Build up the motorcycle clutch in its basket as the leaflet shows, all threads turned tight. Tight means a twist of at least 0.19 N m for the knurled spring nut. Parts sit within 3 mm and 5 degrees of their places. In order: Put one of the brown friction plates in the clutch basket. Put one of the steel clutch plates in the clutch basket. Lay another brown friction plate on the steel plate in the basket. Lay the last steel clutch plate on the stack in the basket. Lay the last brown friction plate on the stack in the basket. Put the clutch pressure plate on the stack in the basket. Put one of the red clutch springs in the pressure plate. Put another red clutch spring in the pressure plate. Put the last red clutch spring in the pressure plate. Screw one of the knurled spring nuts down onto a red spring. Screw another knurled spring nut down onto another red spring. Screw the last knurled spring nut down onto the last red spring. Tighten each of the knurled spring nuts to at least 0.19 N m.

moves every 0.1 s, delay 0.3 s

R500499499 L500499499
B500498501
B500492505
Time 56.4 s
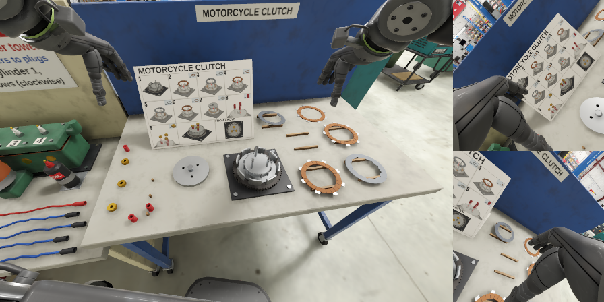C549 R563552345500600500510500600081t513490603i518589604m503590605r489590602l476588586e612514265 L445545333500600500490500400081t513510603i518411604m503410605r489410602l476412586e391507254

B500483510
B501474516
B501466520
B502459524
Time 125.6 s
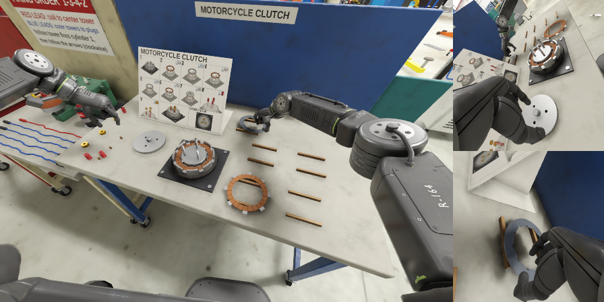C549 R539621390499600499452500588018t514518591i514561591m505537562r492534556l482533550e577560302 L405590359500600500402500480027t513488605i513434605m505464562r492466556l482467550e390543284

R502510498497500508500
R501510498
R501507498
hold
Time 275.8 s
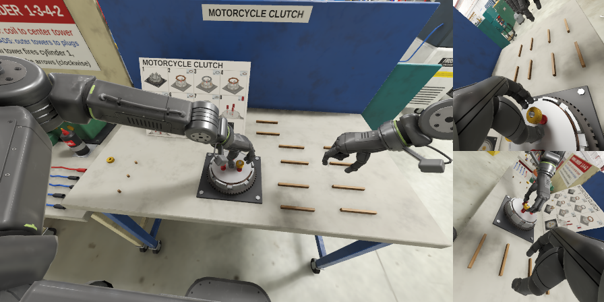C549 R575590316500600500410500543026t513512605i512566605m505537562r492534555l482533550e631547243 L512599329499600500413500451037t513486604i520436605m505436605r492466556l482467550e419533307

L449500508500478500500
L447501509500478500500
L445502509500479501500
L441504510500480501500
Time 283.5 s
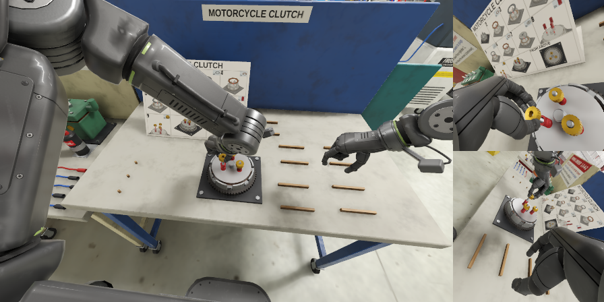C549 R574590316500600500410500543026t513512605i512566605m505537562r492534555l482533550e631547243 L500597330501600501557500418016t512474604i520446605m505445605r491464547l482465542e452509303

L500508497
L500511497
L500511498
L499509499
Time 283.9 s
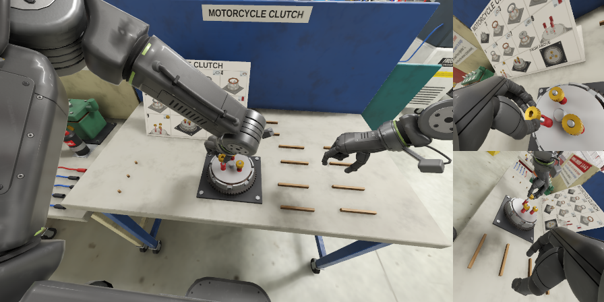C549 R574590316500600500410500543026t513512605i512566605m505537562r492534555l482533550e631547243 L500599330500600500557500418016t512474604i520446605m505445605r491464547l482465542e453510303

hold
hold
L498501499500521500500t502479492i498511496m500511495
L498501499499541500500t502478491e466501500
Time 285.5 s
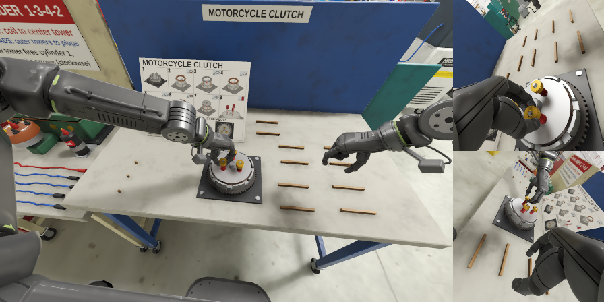C549 R575590316500600500410499543026t513512605i512566605m505537562r492534555l482533550e631547243 L499602330498600499407498464016t513474604i519446605m505445604r491464547l482465542e412530302

L498501499499559499500t501479492i498513496m500513495
L498501499499560499500e533519519
L498501499499560499500e543506520
L498501499499559499500e549491518
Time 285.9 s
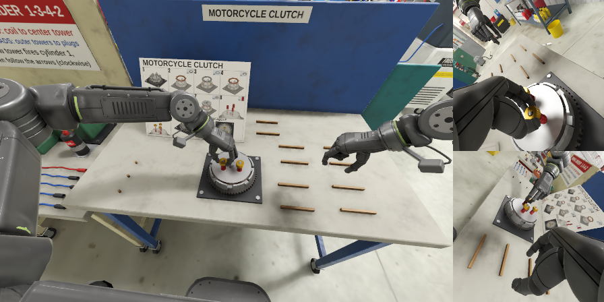C548 R575590316500600500410500543026t513512605i512566605m505537562r492534555l482533550e631547243 L499602330498600500405498530016t513474604i519445605m505445604r491464547l482465542e414545306

L499501499499553499500e554473514
L498500500500536500500e539473507
L498500500500517500500
hold
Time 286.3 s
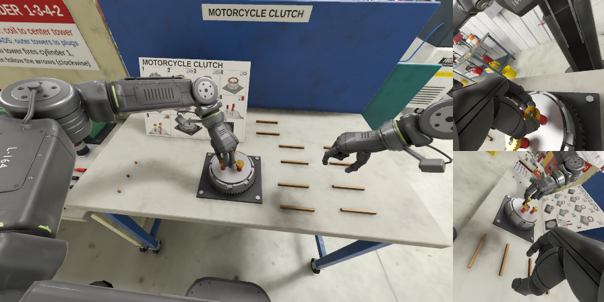C549 R574590316500600500410500543026t513512605i512566605m505537562r492534555l482533550e631547243 L499602330500600499449500586016t512474604i519446605m505445604r491464547l482465542e429543312

hold
hold
L498501499500498500500t502484495i499508498m500509497
L499501499500496500500t501495499i500502499m500503499
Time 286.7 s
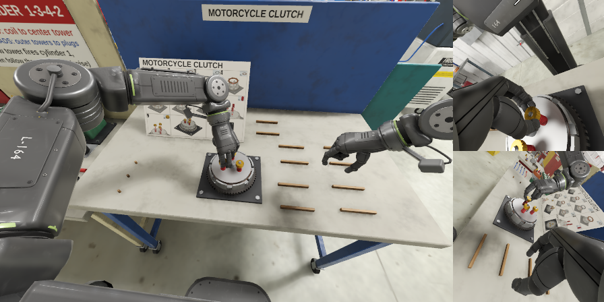C549 R574590316500600500410500543026t513512605i512566605m505537562r492534555l482533550e631547243 L499602330500600499462501593016t512474604i519446605m505445605r491464547l482465542e434539313

L499502499500493500500t500501500i500499500m500499500
L500502498500488500500t500501500i500499500m500498500e494497498
L500502498501473500500t500502500i500498500m500498500
L499500499501456501500t500502500i500498500m500498500
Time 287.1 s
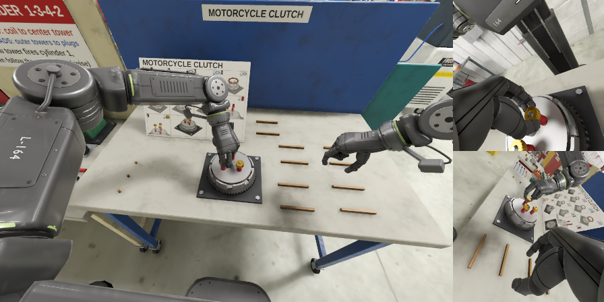C549 R574590316500600500410500543026t513512605i512566605m505537562r492534555l482533550e631547243 L499602330500600499458501591018t512476604i519445605m505444605r491464547l482465542e434539313

L498499499501444500500t500502500i499497500m500498500
L498499499500440499500m500499500e458494482
L499498499500439499500i500499500
L500498499500442499500t501502500r500500501l500501502
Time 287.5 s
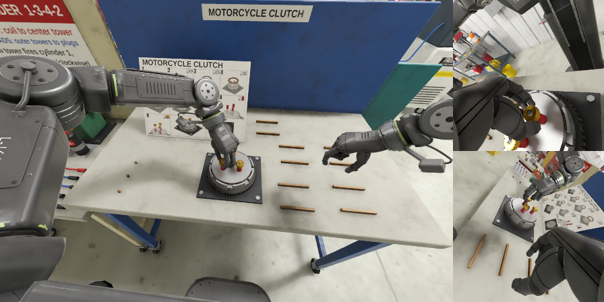C549 R575590316500600500410500543026t513512605i512566605m505537562r492534555l482533550e631547242 L500603330498600500422499562023t511478604i519442605m506442605r491464547l482465542e424536309

L500498498500454499500e494468486
L500498498501468499500
L500499498501478499500m500499500r500500501l501501502
L500499499500481499500r501503503l501501503
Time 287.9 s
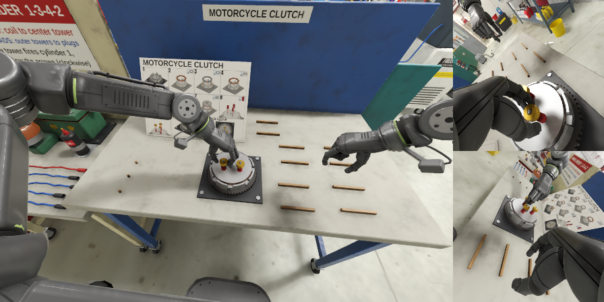C549 R575590316500600500410500543026t513512605i512566605m505537562r492534555l482533550e631547243 L500603330499600499400499496026t512480604i519441605m506441605r491465548l481465544e416527303

L500499499500481500500i501499500r500501505l500500502
L499499499500481500500l500500501e532464491
L498499498500480501500r500500503l500500501e520478493
L499500497499479500500r500500502
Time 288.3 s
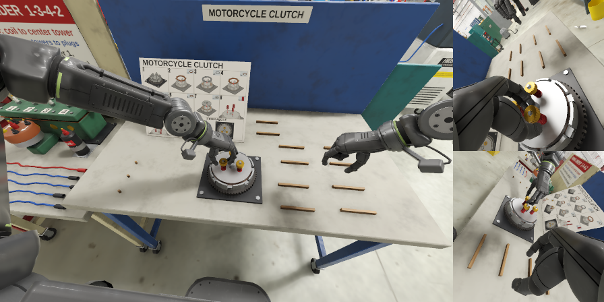C549 R575590316500600500410500543026t513512605i512566605m505537562r492534555l482533550e631547243 L500603330500600500405500469027t512481604i519441605m506441605r492467551l482466546e423515300

L499500499500478500500r500500502l500500501e480523507
L499500501501477499500l500500501e475532510
L499499501501477499500l500500501e479533510
L500499500501472500500l500500501e487532511
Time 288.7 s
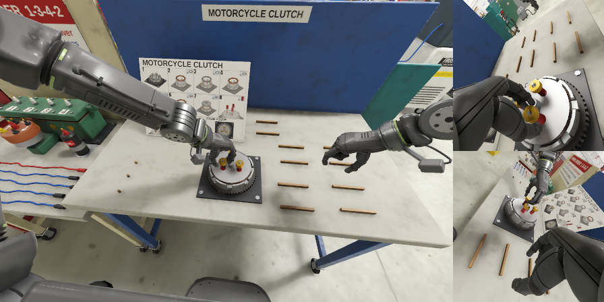C548 R574590316500600500410500543026t513512605i512566605m505537562r492534555l482533550e631547243 L500603329499600499416498446028t512481604i520440605m506441605r492466554l482466547e424512299

L500499499501460500500l500500501
L499499500501456500500
L499499500501469500500l501500501
L500499499
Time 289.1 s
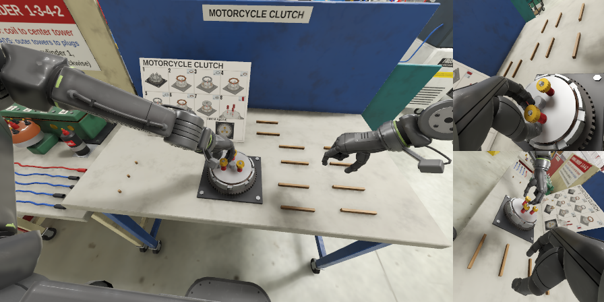C549 R575590316500600500410500543026t513512605i512566605m505537562r492534555l482533550e631547243 L500603330499600499441499420028t512481604i520440605m506441605r492466555l481466549e419524303

hold
Ll500501501
hold
L504499499
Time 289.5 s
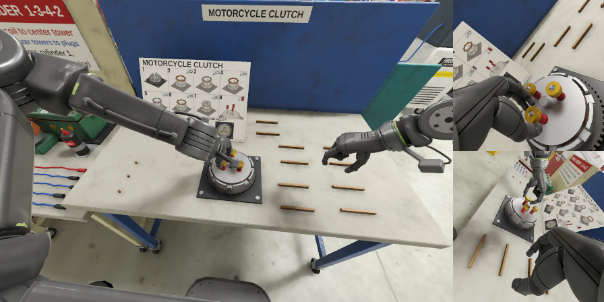C549 R575590316500600500410500543026t513512605i512566605m505537562r492534555l482533550e631547243 L500603330499600500464500407028t512481604i520440605m506441605r492466555l482467549e423525306

L516499500
L518499504
L499499512e500500500
L477499515m500499501e479500492
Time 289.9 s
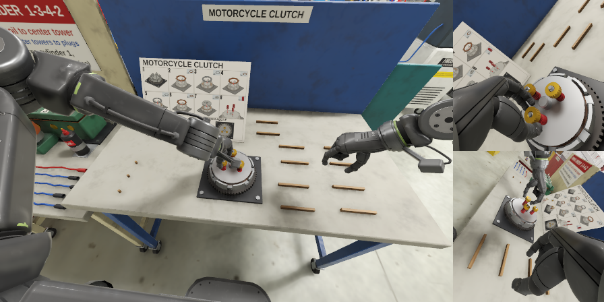C549 R575590316500600500410500543026t513512605i512566605m505537562r492534555l482533550e631547243 L502602330499600500464499407028t512481604i520440605m506441605r492466555l482467550e426525306

L463499507e466501486
L465500495e469501486
L484501481t494492499e486501494
L508500473t499498500e509497504
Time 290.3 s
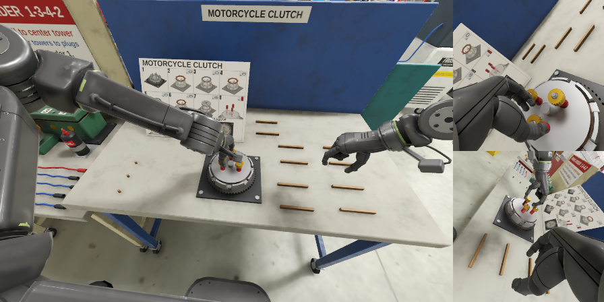C548 R574590317499600501410499543026t513512605i512566605m505537562r492534555l482533550e630547244 L498602334499600500464499407033t517487605i520441605m505441605r492466555l482467550e421525305

L530499477500500500500e530496512
L538499488
L532500503i501510499
L514500516i500504500m501507498
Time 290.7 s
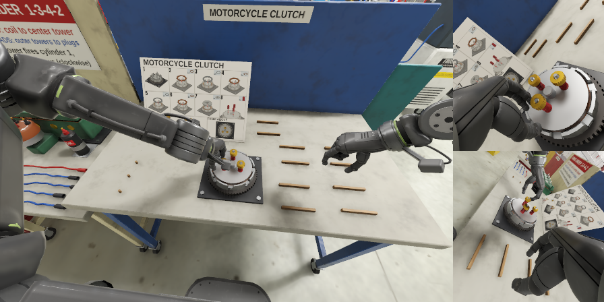C549 R575590316500600500410500543026t513512605i512566605m505537562r492534555l482533550e632547242 L498602327500600500465500406032t512480604i519432606m505440606r492466555l482467550e422524304

L489499525i500501500m500502499
L469500522e473502491
L461500509m500497501
L466501495
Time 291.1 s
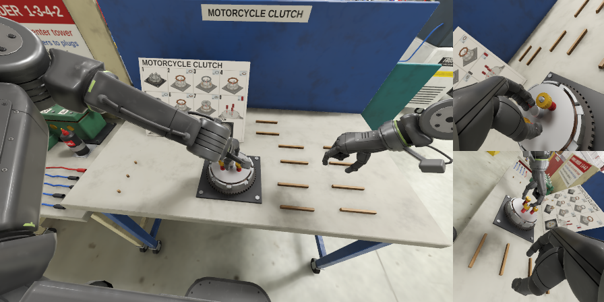C548 R574590316500600501410499543026t513512605i512566605m505537562r492534555l482533550e630547243 L504602331499600499464499407026t512481604i520441605m506443604r492466555l482467550e427525307

L486501480t495494499
L509500473t499498500
L529499477e531496512
L537499488e539496514
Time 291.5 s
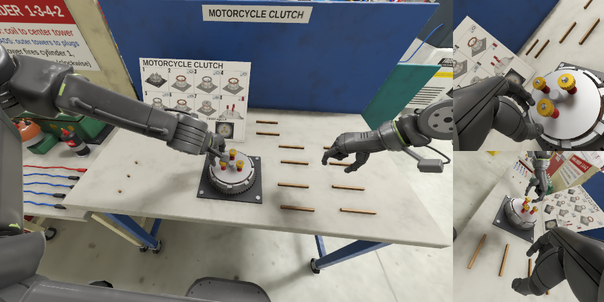C549 R575590316500600500410500543026t513512605i512566605m505537562r492534555l482533550e632547243 L494603331500600499464500407028t512481604i520441605m505440605r492466555l482467550e418526303

L532500503i501510499
L515499516i500504500m501507499
L489499524i500501500
L469500522i500499500m500501500
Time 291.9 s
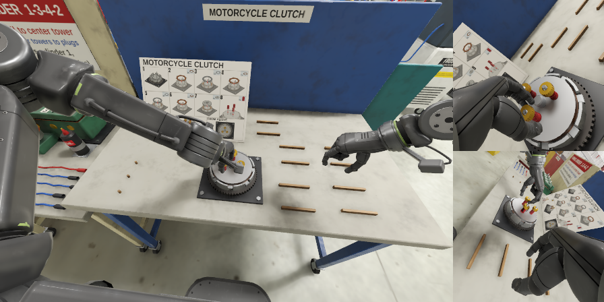C549 R575590316500600500410500543026t513512605i512566605m505537562r492534555l482533550e631547242 L504603327499600500465499406029t512481605i520440605m505438606r492466555l482467550e428524307

L461501509m499497501e465502486
L466501495
L486500480t494494499m500499500
L509499473t499498499
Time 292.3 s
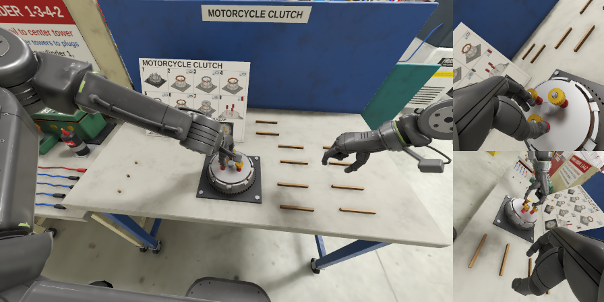C548 R574590317500600501410499543026t513512605i512566605m505537562r492534555l482533550e631547244 L498602334500600499464499407032t517486605i520441605m505441605r492466555l482467550e420526305

L530499477
L537500488t501501500e539497515
L532500503i500510499e532498512
L515499516i500504500m501507499e514500505
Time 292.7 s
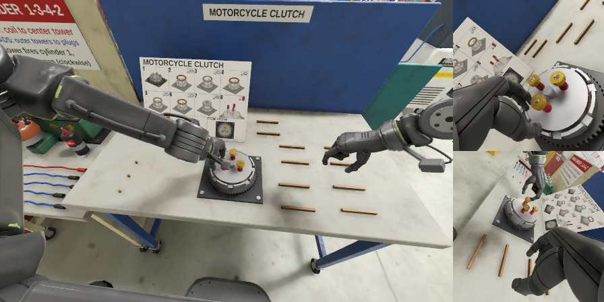C549 R575589316500600500410500543026t513512605i512566605m505537562r492534555l482533550e632547242 L498602327500600500465500406032t512480604i519432606m505439605r492466555l482467550e422525304

L489499524i500501500
L469500522m500501500
L460501510
L466501495t493495499m500498500
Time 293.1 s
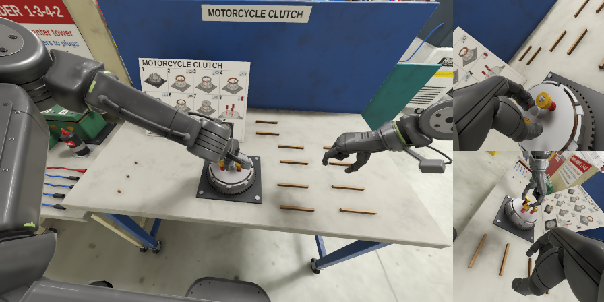C548 R574590316500600501410499543026t513512605i512566605m505537562r492534555l482533550e630547243 L504602331499600500464499407026t512481604i520441605m506444605r492466555l482467550e427525307

L486500480e489498494
L509499473t499498500e512496504
L530499477e532495513
L533500488
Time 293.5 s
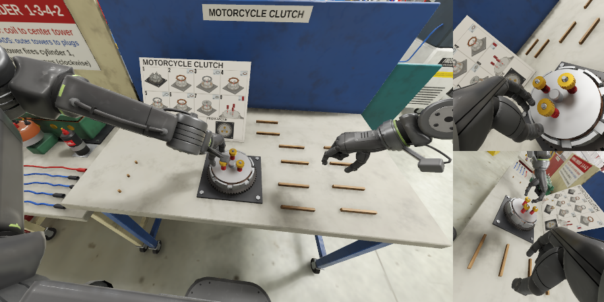C549 R575590316500600500410500543026t513512605i512566605m505537562r492534555l482533550e632547243 L494603331500600500464500407028t512481604i520441605m506440605r492466555l482467550e417526303

L515500502i501510499m500501500
L496500510m500507499
L488499510i500501500m500505499
Li500499500m500504499
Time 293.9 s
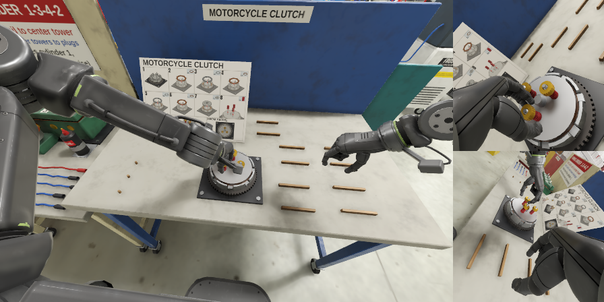C549 R574590316500600500410500543026t513512605i512566605m505537562r492534555l482533550e631547242 L502603326499600500465499406030t512481604i520440605m505437606r492466555l482467550e425525306

L497500502m500501500
Lm500499500
hold
hold
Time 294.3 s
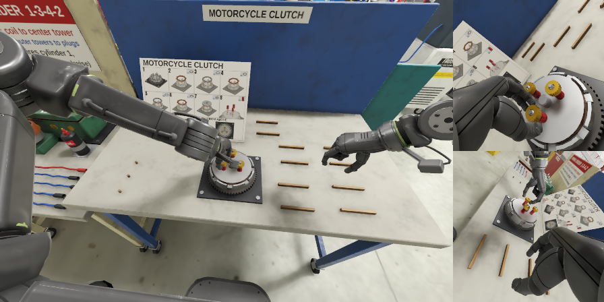C549 R575590316500600500410500543026t513512605i512566605m505537562r492534555l482533550e632547243 L500603330500600499464499407027t512481605i520441605m505442605r492466555l482467550e423526306

L512499500
L522500503
L509500510e511501504
L485500516e486499494
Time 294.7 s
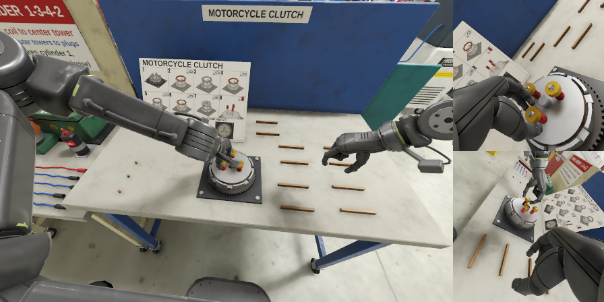C548 R575590316500600500410500543026t513512605i512566605m505537562r492534555l482533550e631547243 L501603330500600500464500407028t512481605i520440605m505441605r492466555l482467550e424526306

L466501510
L462501500m500496502
L476501486t493493499m500499501
L500500474t497497499
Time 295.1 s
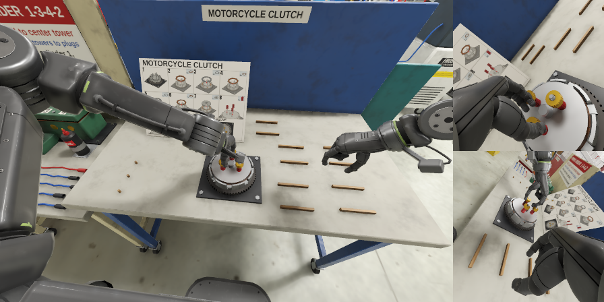C548 R574590317499600501410499543026t513512605i512566605m505537562r492534555l482533550e630547244 L499602334500600500464499407033t520487605i520442605m505441605r492466555l482467550e421526306

L524499474t499499500
L537499483e539496515
L535500499t501500500i501508499
L522500513i500506500m501507498
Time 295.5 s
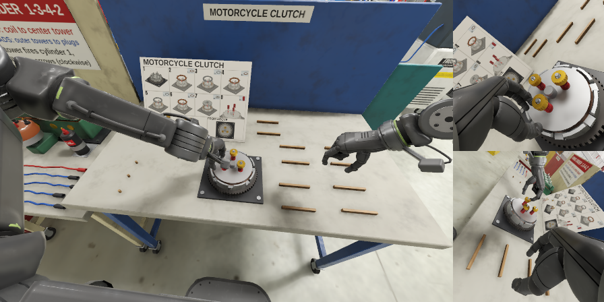C549 R575589316500600500410500543026t513512605i512566605m505537562r492534555l482533550e632547242 L497602327500600500465500406032t512481604i519433606m505440606r492466555l482467550e421526304

L496499523i500502500
L474500524i500500501
L462501514i500499500m500495501e466502487
L462501500t495499500m500496501
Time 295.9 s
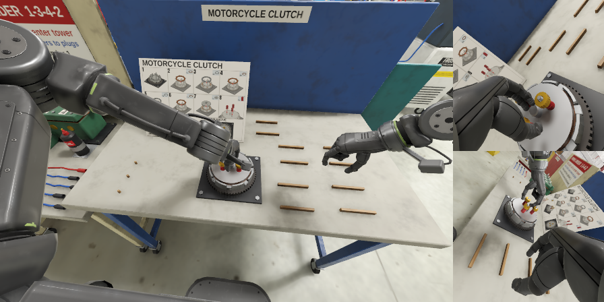C548 R574590316500600501410499543026t513512605i512566605m505537562r492534555l482533550e631547243 L505603331499600500464499407025t513481604i520441605m505445604r492466555l482467550e427526308

L479501485t493493500m500499501
L501500474t497497500
L524499475t499499500
L536499484e538495514
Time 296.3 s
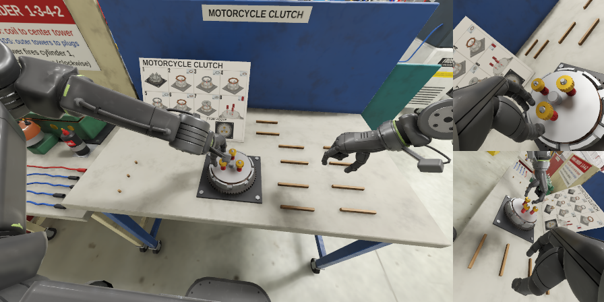C549 R575590317500600500410500543026t513512605i512566605m505537562r492534555l482533550e631547243 L494603332500600500464500407029t513482605i520440605m505440605r492466555l482467550e417526303

L535500499i501509500
L522500513i500506499m501507498
L497499523i500501500m500503499
L474499524
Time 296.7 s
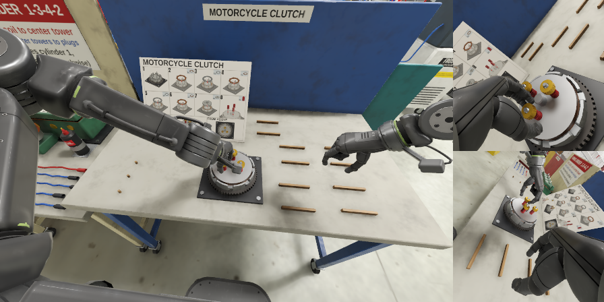C549 R575590316500600500410500543026t513512605i512566605m505537562r492534555l482533550e631547242 L504603326499600500465499406030t512481605i520439606m505438606r492466555l482467550e427525307

L462501515m500494502
L462502501m500495501e467501486
L478501485t493493499m500499500
L501499473
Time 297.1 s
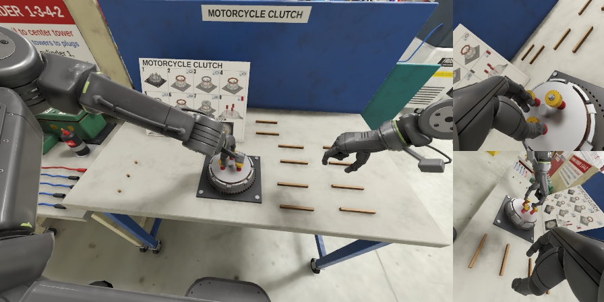C548 R574590317500600501410499543026t513512605i512566605m505537562r492534555l482533550e631547244 L499602334500600499464499407033t519487605i520441605m505441605r492466555l482467550e421527306

L524499474
L534499484
L521500498i501509499
L501500509i500506499m501507499e500500500
